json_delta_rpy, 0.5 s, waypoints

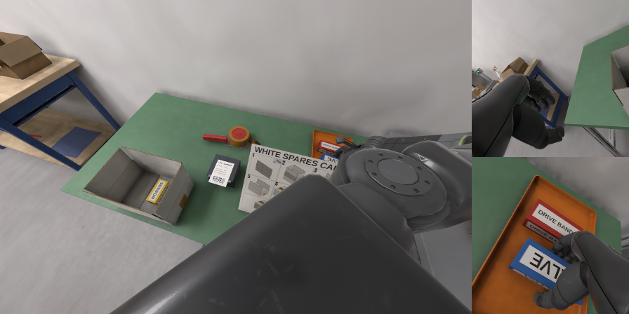R 106 -641 34, -3 22 -97, 50 -84 -21, 64, tips 15 7 125, 21 86 125, 4 86 125, -12 87 122, -28 89 109. L 421 417 336, 32 -11 -94, -88 32 -34, 40, tips 15 -20 125, 21 -74 125, 4 -75 125, -12 -74 121, -27 -77 109. Base. Head -34 57. Camera 47 -39 675, 46 -30 -84, -55 -83 0

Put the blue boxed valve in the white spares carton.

{"right": {"position": {"x": 0.4, "y": 0.0, "z": -0.6}, "grip": 0.55, "thumb": {"thumb_x": 0.1, "thumb_y": 6.5, "thumb_z": 0.0}, "index": {"index_x": 0.0, "index_y": -4.0, "index_z": 0.0}, "middle": {"middle_x": 0.0, "middle_y": -5.0, "middle_z": 0.0}, "ring": {"ring_x": 0.0, "ring_y": -7.3, "ring_z": 0.0}, "little": {"little_x": 0.2, "little_y": -6.5, "little_z": 0.2}}, "left": {"position": {"x": 0.0, "y": -0.2, "z": 0.1}, "thumb": {"thumb_x": 0.1, "thumb_y": -0.1, "thumb_z": 0.0}, "ring": {"ring_x": 0.0, "ring_y": 0.7, "ring_z": -0.3}, "little": {"little_x": 0.0, "little_y": -0.1, "little_z": 0.0}}}
